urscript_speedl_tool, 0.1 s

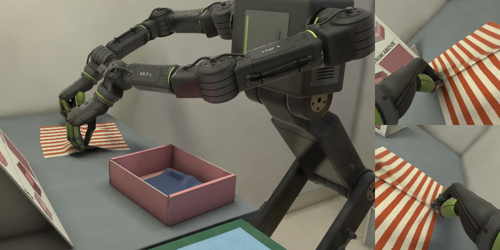R -352 415 1305, 2 100 -7, -94 -1 -34, 0, tips 14 41 125, 23 47 125, 5 50 125, -10 43 56, -22 42 51. L -275 417 1100, -3 100 7, 94 0 34, 0, tips 15 -41 125, 20 -47 125, 4 -50 125, -12 -47 122, -28 -49 109. Base. Camera 438, 1 31 95, 100 -3 0

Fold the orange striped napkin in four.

speedl(in_tool([0.017, -0.004, -0.082, 0.02, 0.03, 0.00]), a=5) # right
rq_move(255) # right
set_thumb([0.000, 0.000, 0.000]) # right
set_index([0.000, 0.000, 0.000]) # right
set_middle([0.000, 0.000, 0.000]) # right
set_ring([0.000, 0.000, 0.000]) # right
set_little([0.000, 0.000, 0.000]) # right
speedl(in_tool([0.005, 0.002, -0.067, 0.00, 0.00, 0.00]), a=5) # left
rq_move(254) # left
set_thumb([0.000, 0.000, 0.000]) # left
set_index([0.000, 0.000, 0.000]) # left
set_middle([0.000, 0.000, 0.000]) # left
set_ring([0.000, 0.000, 0.000]) # left
set_little([0.000, 0.000, 0.000]) # left
set_base([0.000, 0.000, 0.00])
